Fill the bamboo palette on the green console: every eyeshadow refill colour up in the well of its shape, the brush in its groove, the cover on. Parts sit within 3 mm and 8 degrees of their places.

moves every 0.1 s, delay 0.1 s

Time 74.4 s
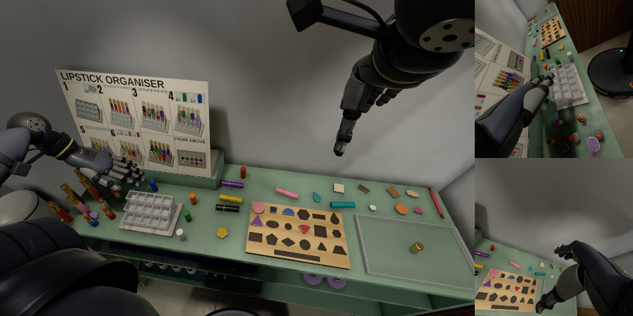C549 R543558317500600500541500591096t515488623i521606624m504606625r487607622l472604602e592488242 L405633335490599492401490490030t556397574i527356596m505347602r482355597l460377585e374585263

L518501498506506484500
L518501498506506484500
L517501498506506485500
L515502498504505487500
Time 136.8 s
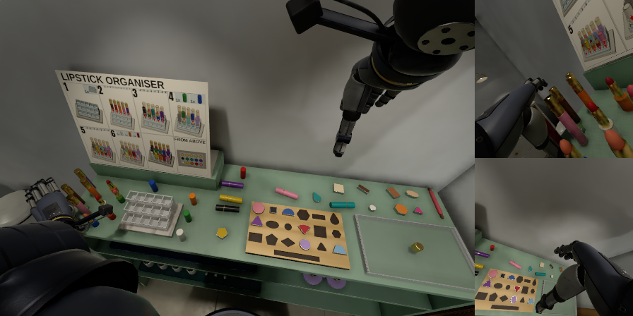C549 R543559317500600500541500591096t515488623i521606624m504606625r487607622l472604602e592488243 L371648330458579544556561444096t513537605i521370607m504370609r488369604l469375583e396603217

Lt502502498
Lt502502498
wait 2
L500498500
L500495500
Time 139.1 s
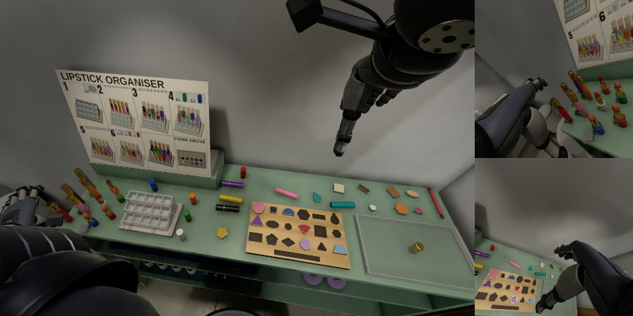C549 R543558317500600500541500591096t515488623i521606624m504606625r487607622l472604602e592488243 L376636313491594532554531422096t515536606i521370607m504370609r488369604l469375583e402588199

L507500479490509488500e508500494
L507502480490508489500e505501497
L506511483492506491500e505505499
L504521487494505493500e507512502
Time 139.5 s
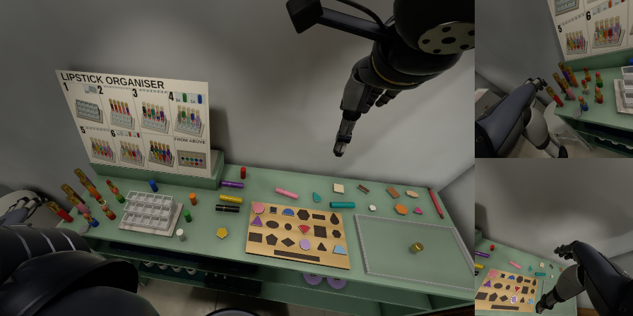C549 R543558317500600500541500591096t515488623i521606624m504606625r487607622l472604602e592488243 L380636303511598518547511412096t515536606i521370607m504370609r488369604l469375583e407589196

L503529491496503495500e513523506
L502532495497502497500e519531509
L502527497e519529510
L501519499e512518507
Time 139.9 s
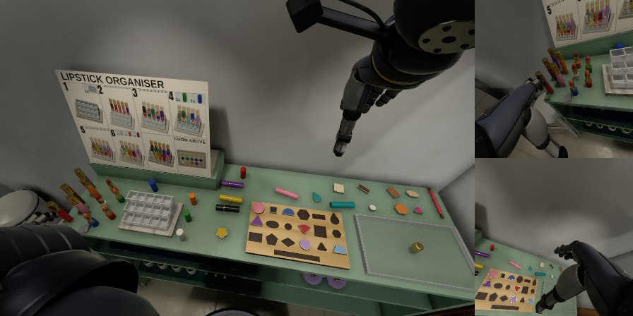C549 R543558317500600500541500591096t515488623i521606624m504606625r487607622l472604602e592488243 L381648299520597511543501410096t515536606i521370607m504370609r488369604l469375583e412598198

L500510499499500500500e504507503
hold
L500500500500500500500
hold
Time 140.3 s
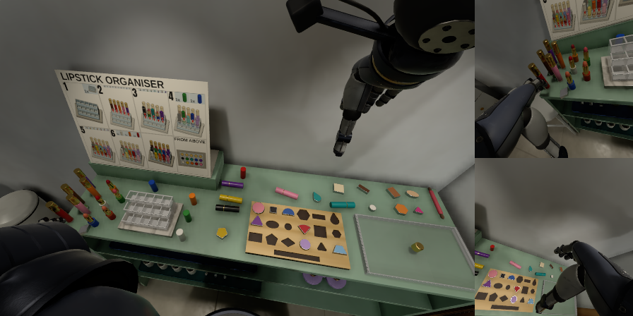C549 R543558317500600500541500591096t515488623i521606624m504606625r487607622l472604602e592488243 L381653298520597509542500409096t515536606i521370607m504370609r488369604l469375583e415602200

hold
Lt500498502i499503503m500507503r500502501
Lt502492508i497510509m500539507r499519508l501507508
Lt500484513i495515512m501572490r500565504l504539522
Lt499481513i495521513m502574467r501582477l508575508
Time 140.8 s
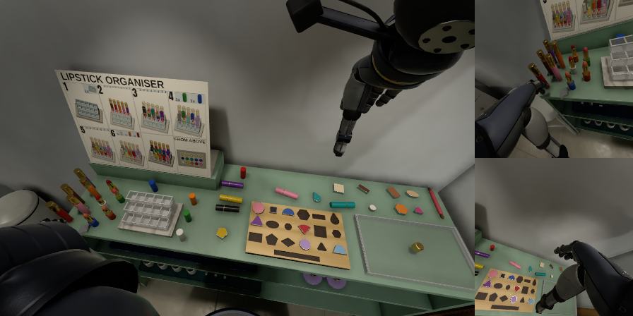C549 R543558317500600500541500591096t515488623i521606624m504606625r487607622l472604602e592488242 L381653298520597510542500409096t516532611i519375613m504394615r487381609l470379588e415602200

Lt502484509m503547460r502566454l508576473
Lr502529459l505547458
Lt500495502m501505491l502513467
Lm500501497l500500489
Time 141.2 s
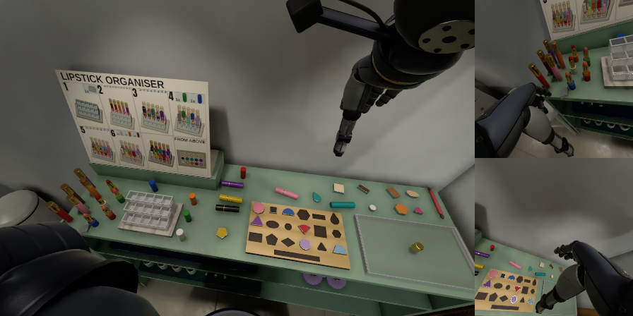C549 R543558317500600500541500591096t515488623i521606624m504606625r487607622l472604602e592488242 L381653298520597510542500409074t518513623i515394623m506456576r489459569l478461568e416602200

Lr500500498l500500496
Lt499500500r500500499l501500498
Ll501500498
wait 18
L500495501t500493501i500514502
